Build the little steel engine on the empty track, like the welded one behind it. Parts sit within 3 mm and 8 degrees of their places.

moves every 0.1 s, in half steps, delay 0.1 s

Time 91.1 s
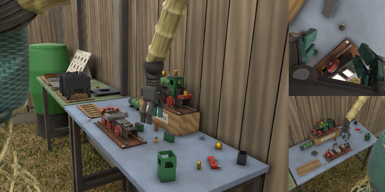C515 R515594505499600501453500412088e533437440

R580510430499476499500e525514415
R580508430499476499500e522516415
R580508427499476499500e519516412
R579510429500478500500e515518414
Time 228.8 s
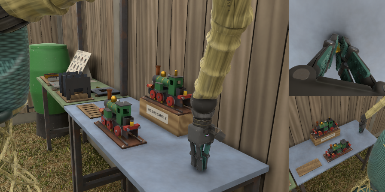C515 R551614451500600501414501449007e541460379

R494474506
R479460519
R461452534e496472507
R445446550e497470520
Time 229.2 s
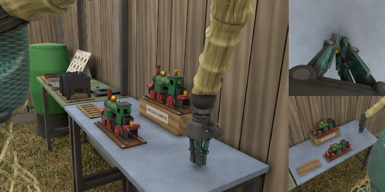C515 R548608454500600501414501449007e540456379

R436446560e499466535
R428448564e500466545
R428450564e499466552
R428452564e499468555
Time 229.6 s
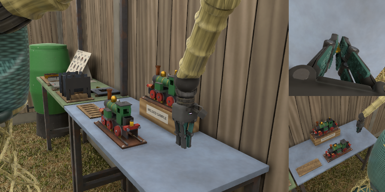C515 R534597467501600500414501449007e540448388

R427454566e498468559
R426454567e496468564
R426452567e494468564
R427452566e492468565
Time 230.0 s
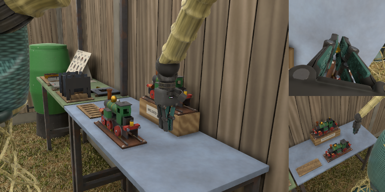C515 R518586481501600500414501449007e539441402

R428454564e489470568
R428454564e485470569
R427454566e484470568
R427454566e481470571
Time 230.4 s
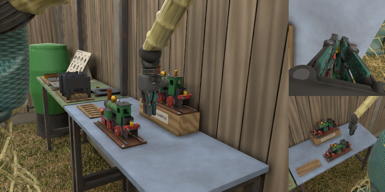C515 R503576495501600500414501449007e536434418

R427456566e477470575
R427460566e475474577
R427466566e475480577
R438484554e478488568
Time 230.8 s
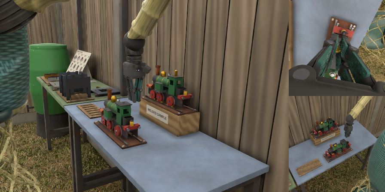C515 R487567509501600500414501449007e530428435

R454500541e482498558
R473512524e493510538
R490518510
R499514501
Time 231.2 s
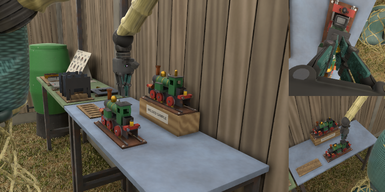C515 R479568517501600500414501449007e528429445

hold
hold
hold
hold
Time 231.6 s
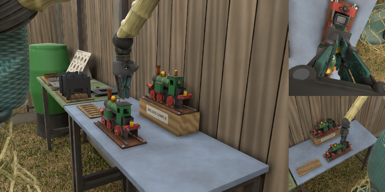C515 R479569517500600500414501449007e528429445

hold
R501500499
hold
hold
hold
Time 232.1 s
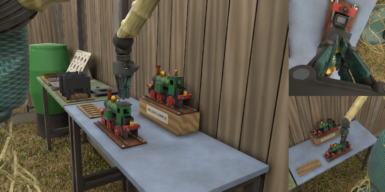C515 R479569517501600500414501449007e528429445

R499502501
R497506500
R499508499
R499508499
R500508500
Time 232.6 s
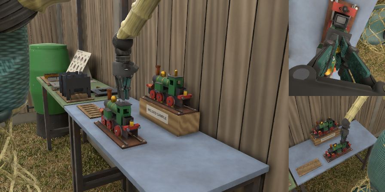C515 R479571517501600500414501449007e528430446

R500508500
R500508500
R499508499
R497508500
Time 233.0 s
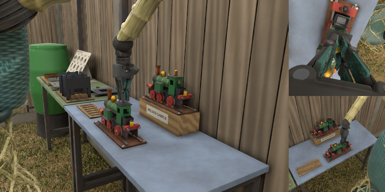C515 R479572517501600500414501449007e528431447

R499508501
R500506500
hold
hold
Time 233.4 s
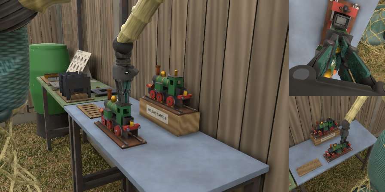C515 R479574517501600500414501449007e528431448

hold
R499500501500498500516
hold
hold
hold
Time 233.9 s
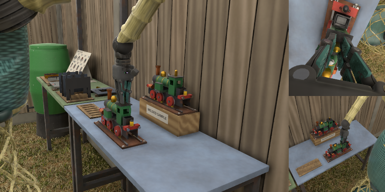C515 R479574517500600500414501448024e528431448

hold
hold
R500486500e501496490
R497472500e498488484
R490452502e493474482
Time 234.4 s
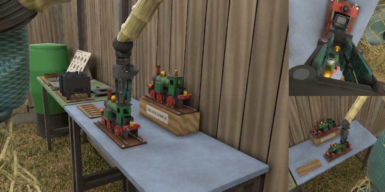C515 R479571517500600500414501448024e528430446

R480438503499502499535e487464482
R458426509
R434424513499500501540
R418424518499498501540e465454522
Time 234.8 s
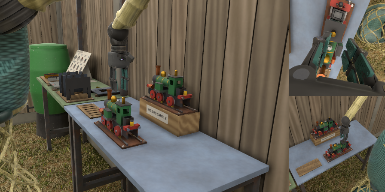C515 R470556518501600500414501449060e523420445

R415430518500500500520e463456526
R422440513500500500500e462460527
R431452513e466468526
R451472510
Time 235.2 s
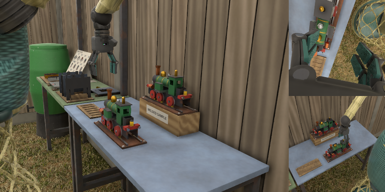C515 R453543522501600500414501448080e515411450

R469490506
R486500503
hold
hold
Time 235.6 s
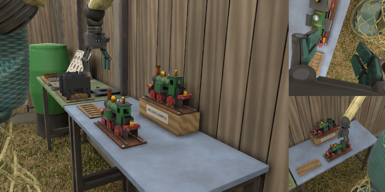C515 R449541522501600500414501448080e513410453

hold
hold
hold
hold
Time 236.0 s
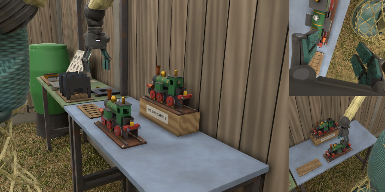C515 R449541522501600500414501448080e513410453

hold
hold
hold
hold
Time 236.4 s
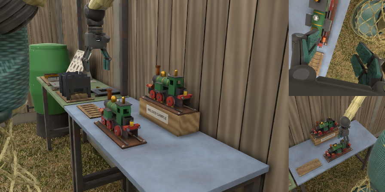C515 R449541522501600500414501448080e513410453

done
